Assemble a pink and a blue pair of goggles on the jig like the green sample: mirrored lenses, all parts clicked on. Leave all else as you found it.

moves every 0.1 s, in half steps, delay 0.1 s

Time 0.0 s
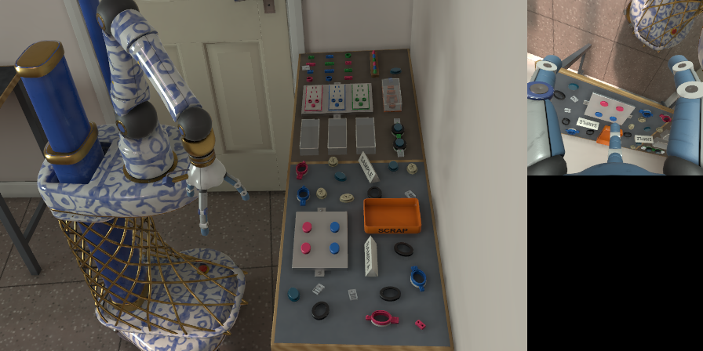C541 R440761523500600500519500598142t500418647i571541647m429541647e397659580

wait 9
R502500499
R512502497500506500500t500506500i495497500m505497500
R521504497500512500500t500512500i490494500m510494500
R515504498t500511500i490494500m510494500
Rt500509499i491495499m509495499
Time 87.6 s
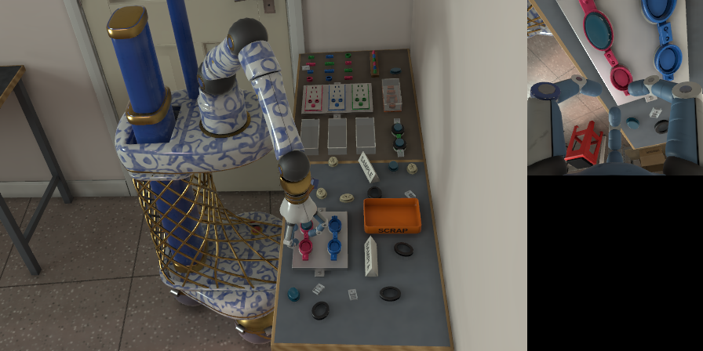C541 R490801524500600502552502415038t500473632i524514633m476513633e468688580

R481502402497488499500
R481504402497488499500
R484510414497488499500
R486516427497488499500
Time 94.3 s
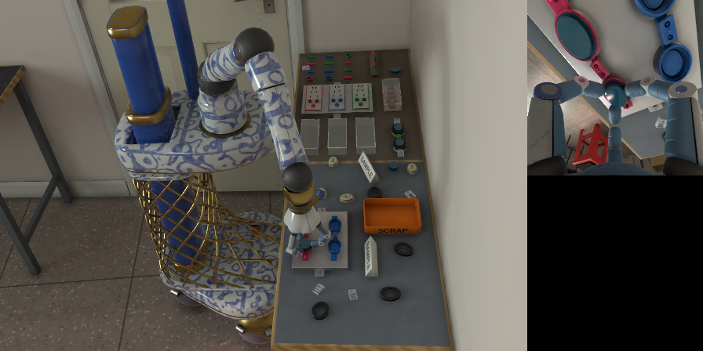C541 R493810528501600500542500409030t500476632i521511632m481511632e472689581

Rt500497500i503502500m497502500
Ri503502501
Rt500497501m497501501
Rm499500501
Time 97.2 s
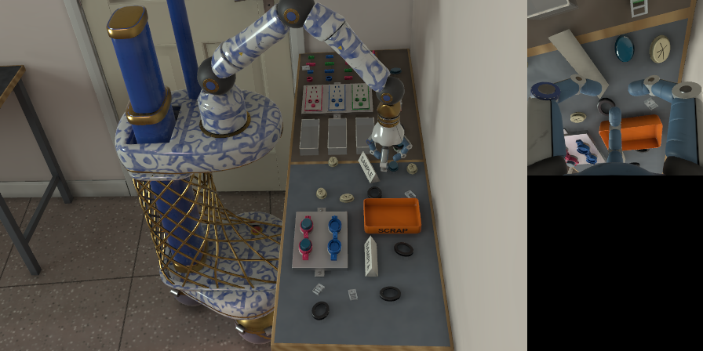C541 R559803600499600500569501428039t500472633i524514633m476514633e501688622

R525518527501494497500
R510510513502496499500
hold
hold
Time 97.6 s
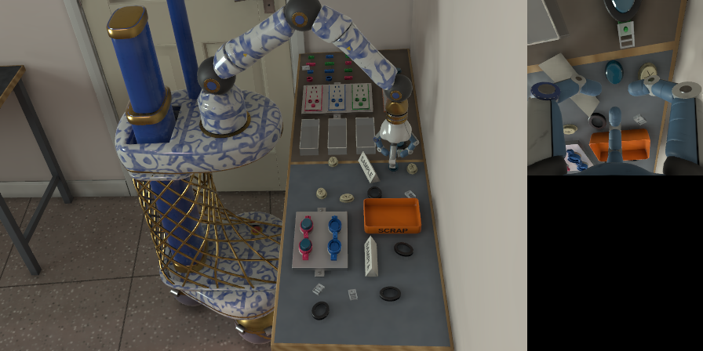C541 R563805604500600500571501430039t500472633i524514633m476514633e503691623

hold
hold
R502510503500502500500
R502522508499504498500
R502528508499504498500
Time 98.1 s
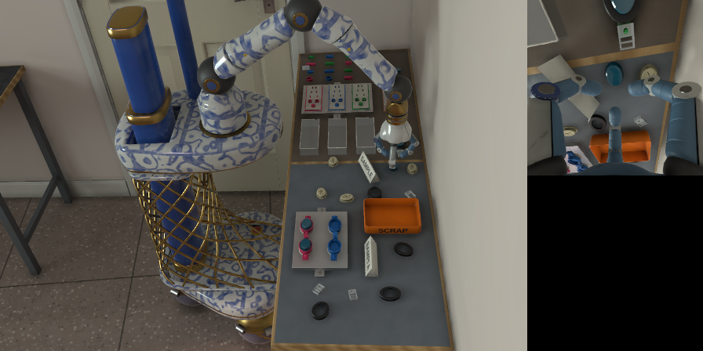C541 R563808605500600500570500429039t500472633i524514633m476514633e504692624

R501532509
R501532506500502500500
R500528504
R498520501
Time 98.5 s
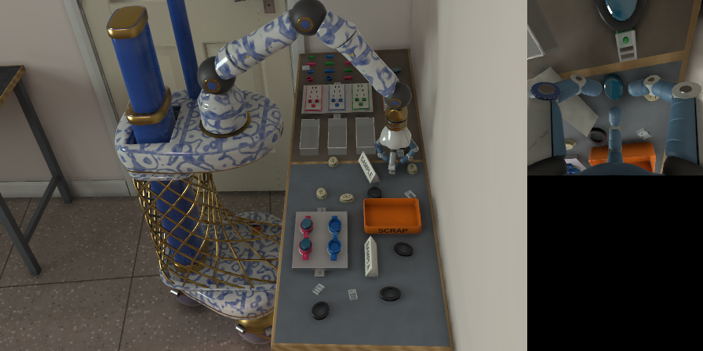C541 R563814606500600500569500427039t500472633i524514633m476514633e507695624

R500512500
R500506500
hold
Rt500503500i497499500m503498500
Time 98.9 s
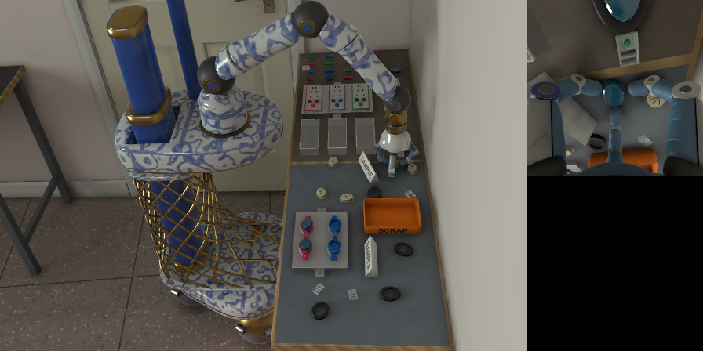C541 R563816606500600500569500427039t500473633i524514633m476514633e508697624

Rt500505500i495497500m504497500
Rt500505500m504497500
Rt500504500i496497500m505497500
Rt500503500i497498500
Rt500500499i497499498m503499498
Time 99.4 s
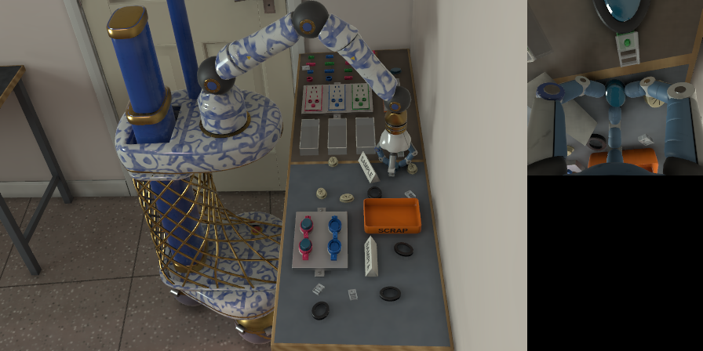C541 R563816606500600500569500427030t500477634i520511634m480511634e508696624

Rt500502497i494497496m505497496
Rt500504496i491496494m508496494
Rm508496495
hold
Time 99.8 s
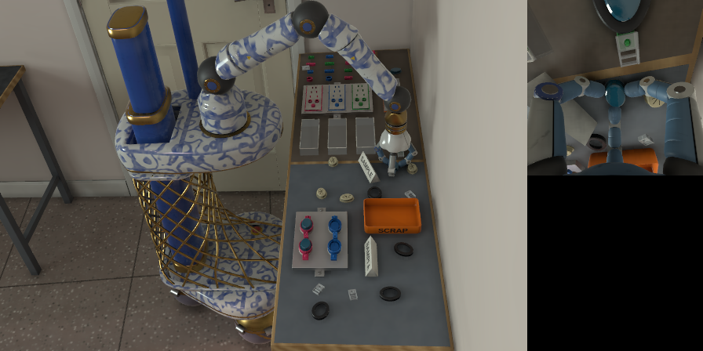C541 R563816606500600500569500427030t500477632i520511633m480511633e508696624

Rt500504498
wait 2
R500488500
R499476498
R495458491
R490446483
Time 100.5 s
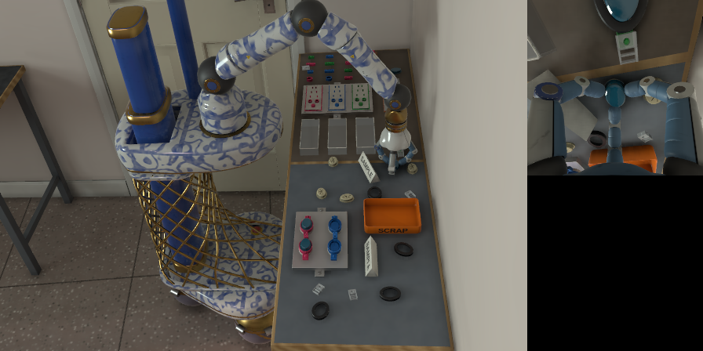C541 R563813606500600500569500427030t500477632i520511633m480511633e505693624

R474446460
R459454436
R449470419
R445488412
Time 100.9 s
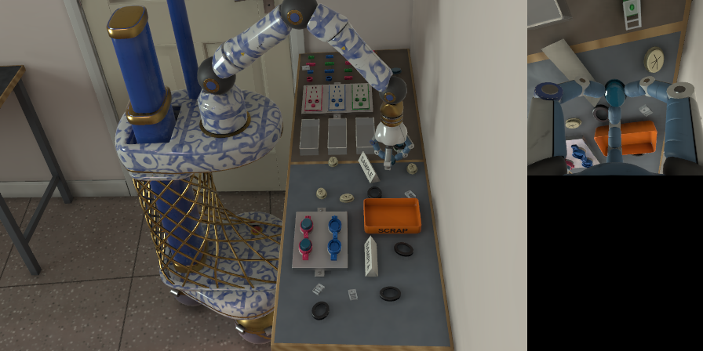C541 R558803598501600500569499427030t500477632i520511633m480511633e500687621

R443496408
R443500408
R443500408500498500500
R443500408
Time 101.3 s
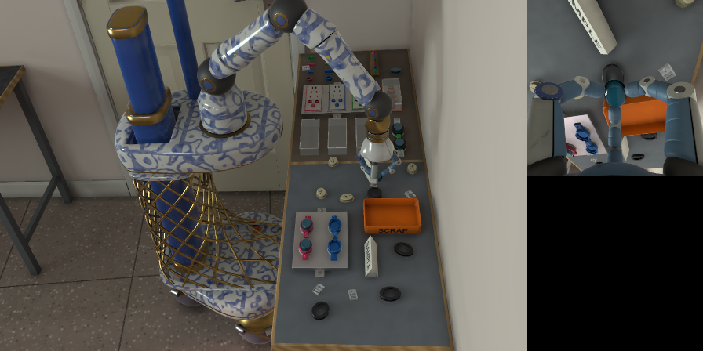C541 R544801575501600500569500428030t500477632i520511633m480511633e492684608

R444498410
R443500408
R443500408
R442500407
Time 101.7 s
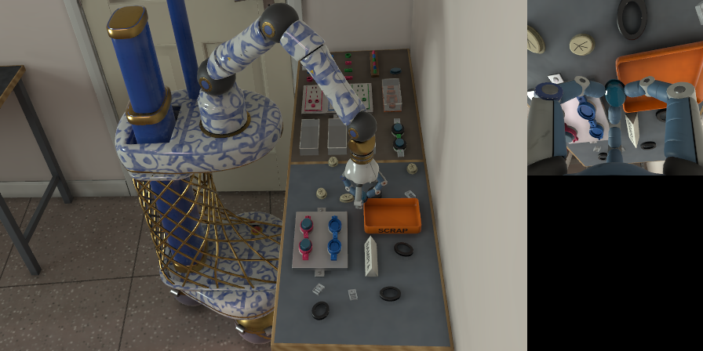C541 R533801558501600500570500428030t500477632i520511633m480511633e487685600

R443500408
R444500410
R449502419
R456504431498498501500
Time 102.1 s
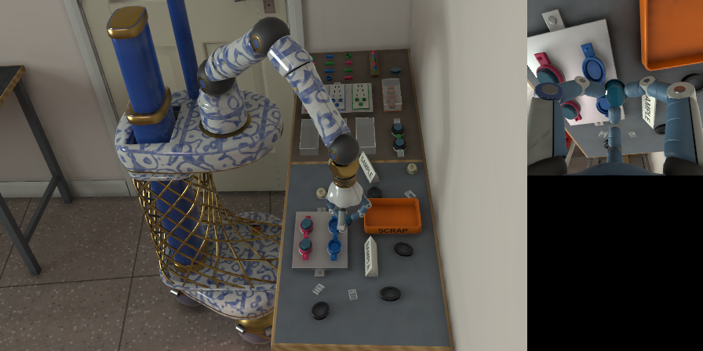C541 R520801537500600500570500428030t500477632i520511633m480511633e481688589

R467506450
R479504466
R489502481
hold
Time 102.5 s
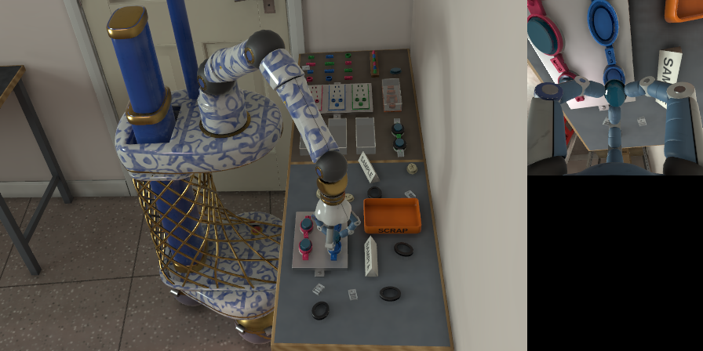C541 R512802525500600500570500429030t500477632i520511633m480511633e478692582

hold
hold
hold
R502506503
R501514506500502500500
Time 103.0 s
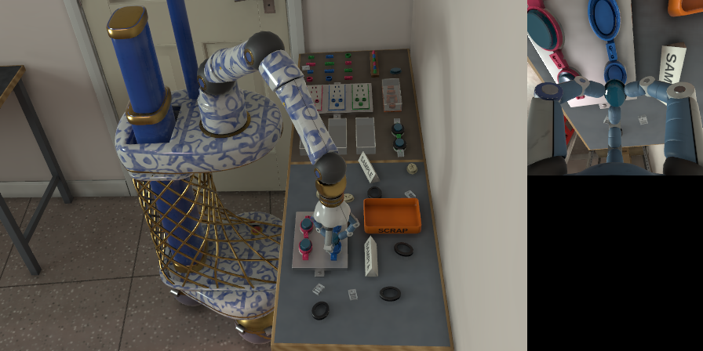C541 R512802525500600500570500429030t500477632i520511633m480511633e478693582

R502518508499502498500
R501520506
R501520506
R502518503502502499500
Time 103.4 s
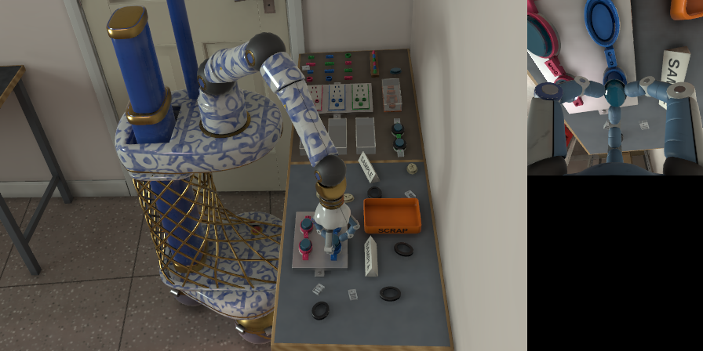C541 R512807526501600499570499428030t500477632i520511633m480511633e479694582

R501514502
R500510500
R500506500
R500506500
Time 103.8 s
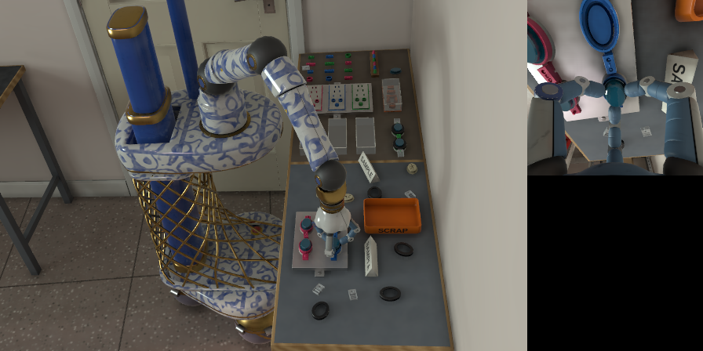C541 R512809526501600500569499427030t500477632i520511633m480511633e479695581

hold
R500502500t500502499i492497496m506497497
Rt500501500i497499499m502499499
Rt500499500i500501500m500501500
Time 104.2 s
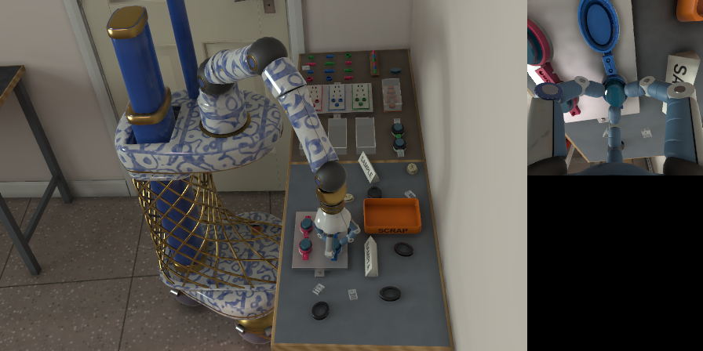C541 R512810526501600500569499427030t500476632i520511633m480511633e480696581

Ri501501500m499501500
Rt500498499i502502500m498502500
Rt500497500i503502501m497502501
Ri503502501m497502501
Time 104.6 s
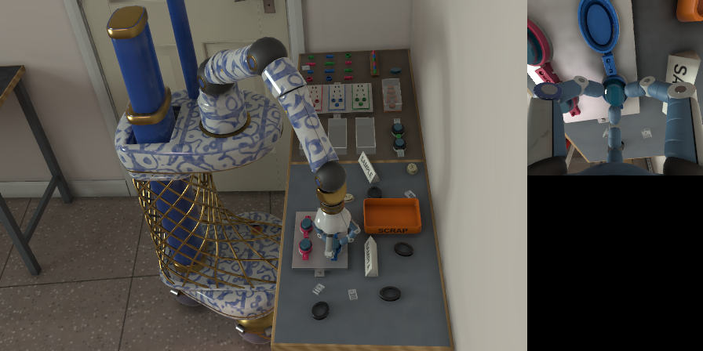C541 R512810526501600500569499427032t500475632i520511632m480511632e480696581

Rt500499500i503502501m497502501
Rm497502501
Ri501500500m497502501
hold
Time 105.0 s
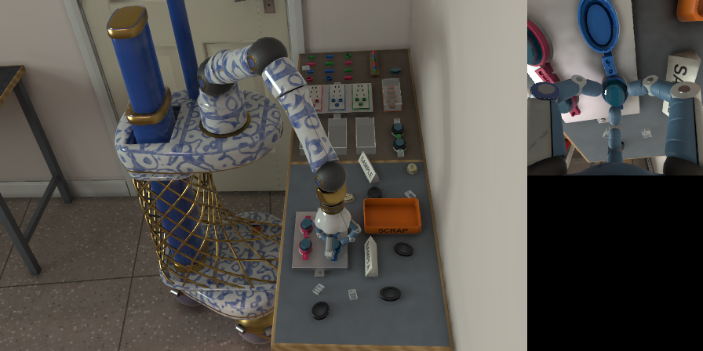C541 R512810526501600500569499427037t500473632i523513633m477513632e480696581

Rm499500500
Rm501500500
R500498500i500501500
R500488500
R500476504t500499501m499500500
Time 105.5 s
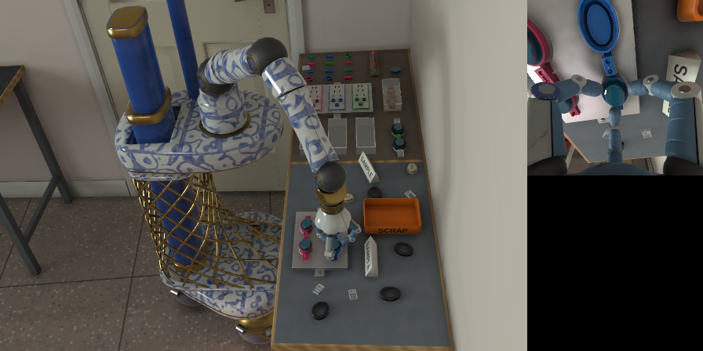C541 R512809526501600500569499427038t500473632i523513633m477513633e479695581

R507466519500498500500m499500500
R515462540500496500500
R524470567500494500500
R531482586500494500500
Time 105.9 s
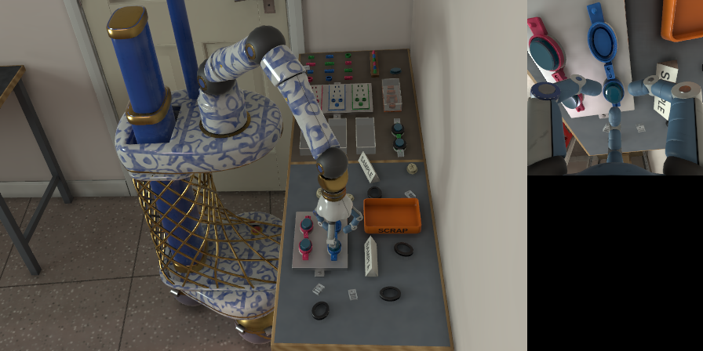C541 R515802535501600500571499429039t500472633i524513633m476514633e479688588

R538490598500492500500e508466549
R539496605501492502500
R537498604501494502500
R538500603500494500500
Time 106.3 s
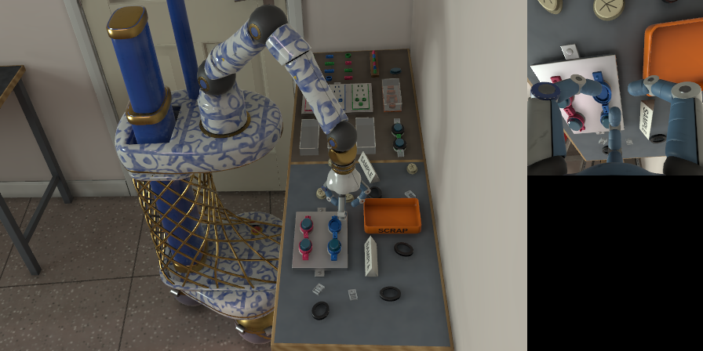C541 R524801557501600499575499433039t500472633i524513633m476514633e482681599

R539500605502492499500
R539498605503492501500
R538498603501494502500
R538500603501494502500
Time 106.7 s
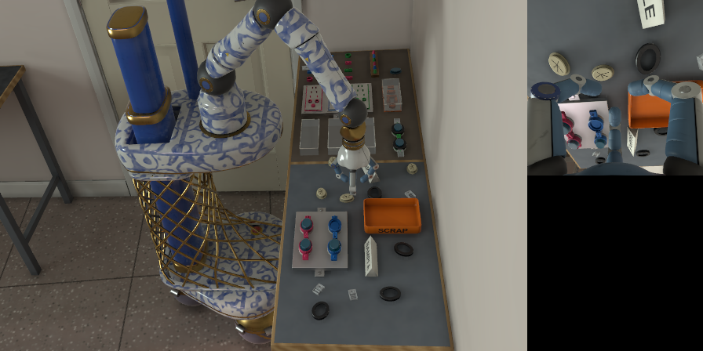C541 R533801580501600499578499437039t500472633i524513633m476514633e486678611

R539500605500492500500
R539500605502492499500
R538500603502492499500
R537500601500492500500
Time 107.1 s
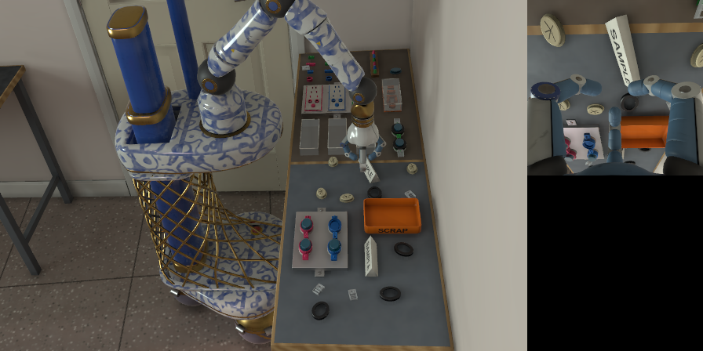C541 R541801603501600500581499442039t500472633i524513633m476514633e490677622

R539498605500494500500
R539498605500494500500
R538500603503492501500
R538500603503492501500
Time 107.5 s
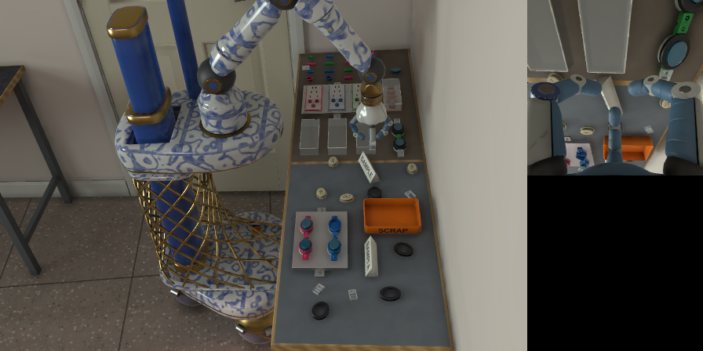C541 R550801626500600500585500447039t500472633i524513633m476514633e494679633

R537500601500494500500
R538500603499494498500
R539500605502492499500
R539500605502492499500
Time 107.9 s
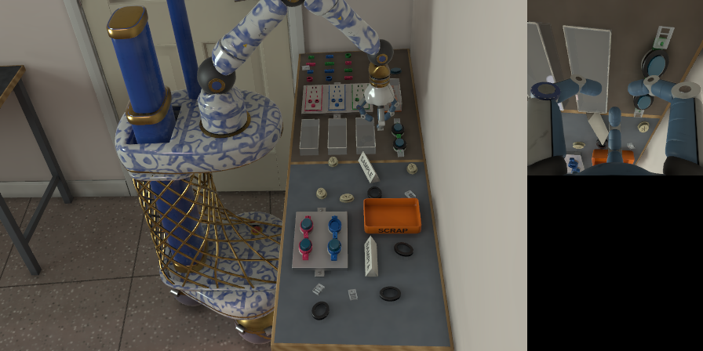C541 R558801646500600500587500450039t500472633i524513633m476514633e497682642

R540498602500492500500
R540498602500492500500
R538500603502494499500
R539500605502494499500
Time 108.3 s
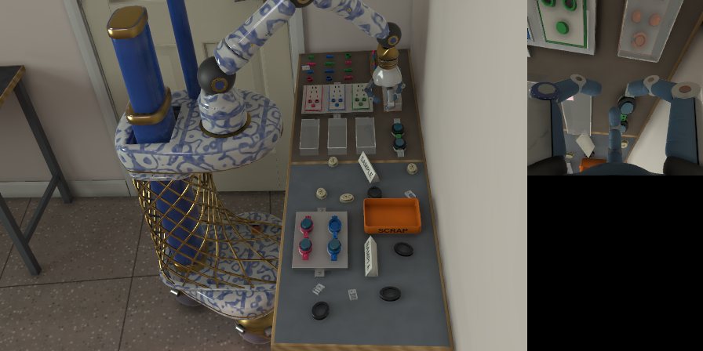C541 R568801672500600500590500456039t500472633i524513633m476514633e503691656

R539500605502492499500
R537502601501492497500
R535506593501494497500
R531510579502494499500
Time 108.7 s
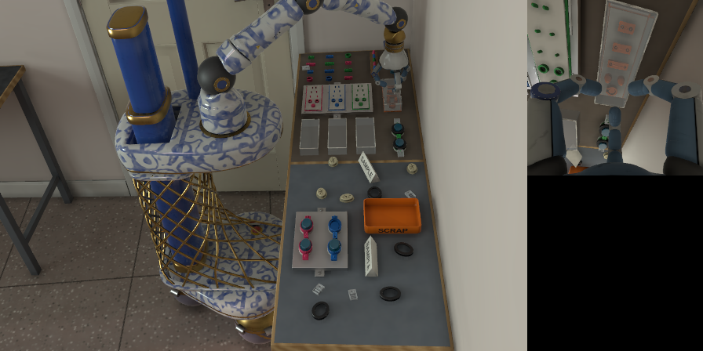C541 R576801694500600500592500461039t500472633i524514633m476514633e507704666

R523514558502494499500
R514514538500494500500
R506506517
hold
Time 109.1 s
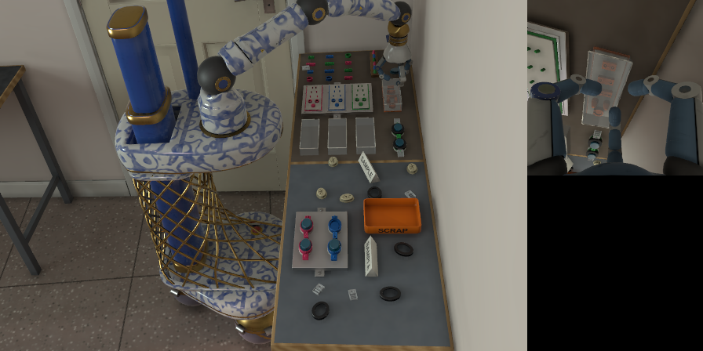C541 R579804703499600500593500464039t500472633i524514633m476514633e510714671

hold
R500500500 B500501500
B500506500
B500516500
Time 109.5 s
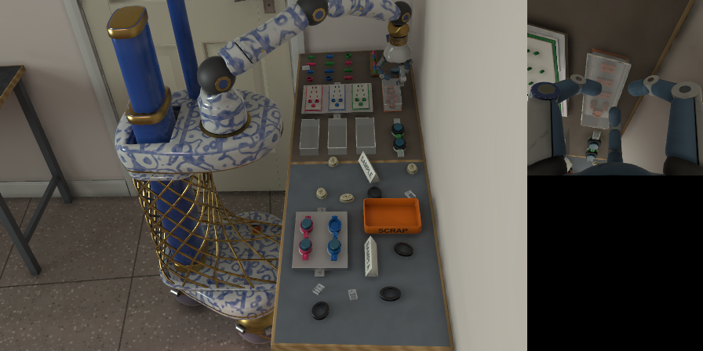C541 R579804704500600500593500464039t500472633i524514633m476514633e510713672

B500527500
B500535500
B500540500
B500541500
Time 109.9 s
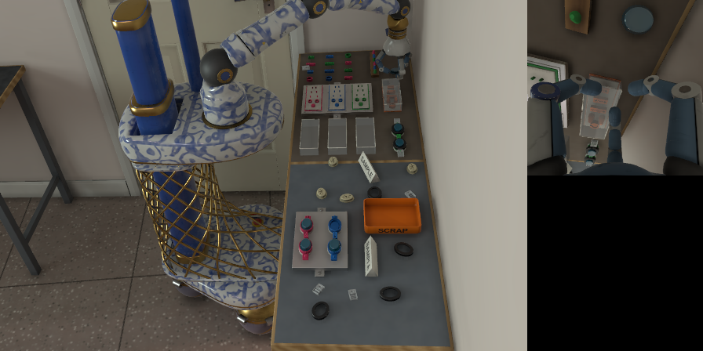C541 R581804719500600500593500464039t500472633i524514633m476514633e511713686

B500537501
B500532501
B500522500
B500511500
